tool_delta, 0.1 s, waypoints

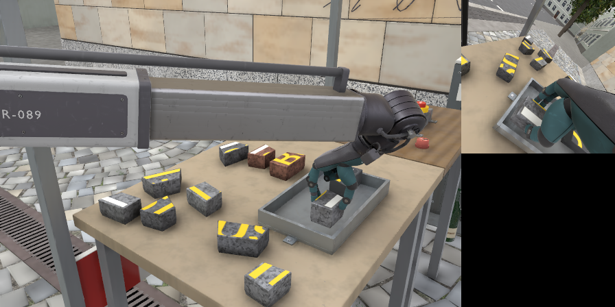R 194 436 734, 0 100 0, -79 0 61, 43, tips 16 18 122, 24 76 123, 6 76 123, -8 28 64, -17 31 56. Base. Camera 533, -1 41 91, 100 2 0

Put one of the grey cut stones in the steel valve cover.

R500500510500500502486t503532489i498483497m499481494r500500499l501500501
